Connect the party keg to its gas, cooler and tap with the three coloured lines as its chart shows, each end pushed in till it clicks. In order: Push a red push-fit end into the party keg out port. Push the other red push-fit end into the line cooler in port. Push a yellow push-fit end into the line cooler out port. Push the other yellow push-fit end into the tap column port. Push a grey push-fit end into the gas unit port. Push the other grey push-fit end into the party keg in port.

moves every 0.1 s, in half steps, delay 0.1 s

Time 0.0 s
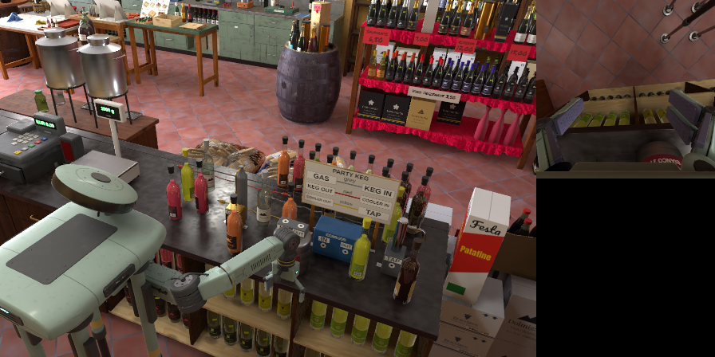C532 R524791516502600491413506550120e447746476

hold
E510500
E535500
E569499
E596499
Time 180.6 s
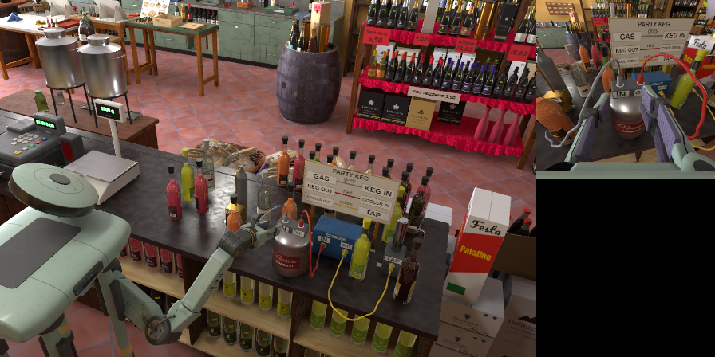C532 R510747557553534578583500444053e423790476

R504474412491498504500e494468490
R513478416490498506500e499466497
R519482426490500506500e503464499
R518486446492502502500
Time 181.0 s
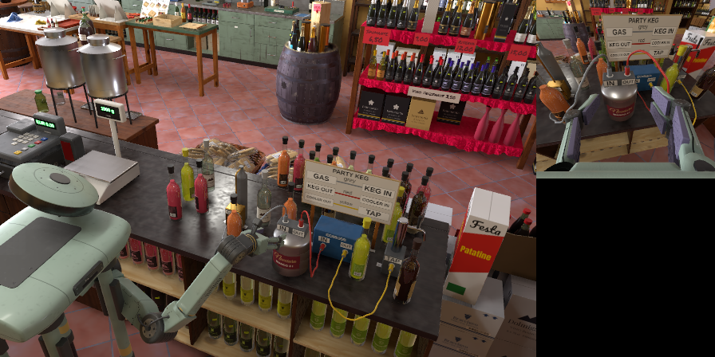C532 R511742539551541576583499445080e421784472

R513492466495502502500
R506496485497500501500
hold
hold
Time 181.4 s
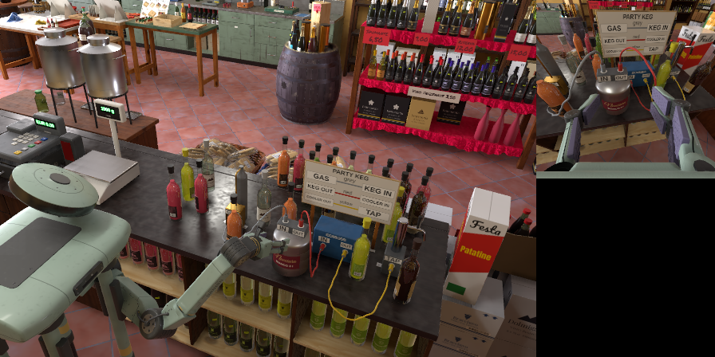C532 R513740532550544574583498445080e421779473

R500500500
hold
hold
hold
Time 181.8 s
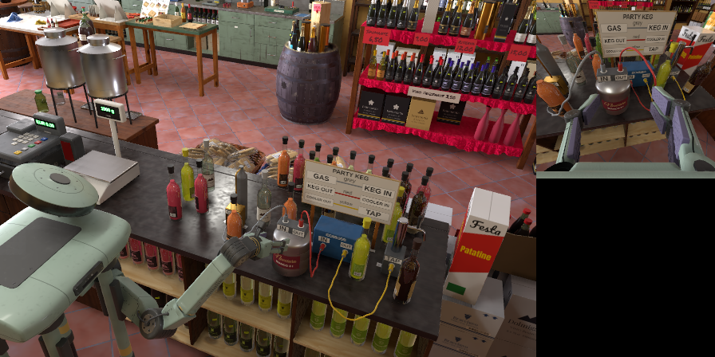C532 R513740532550544574583498445080e421779473

hold
hold
hold
hold
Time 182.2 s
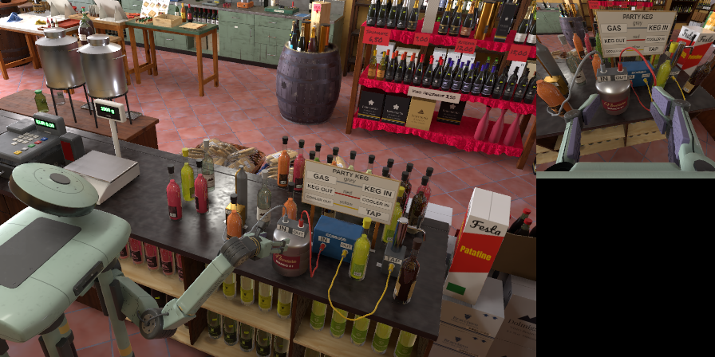C532 R513740532551544574583498445080e421779473

done
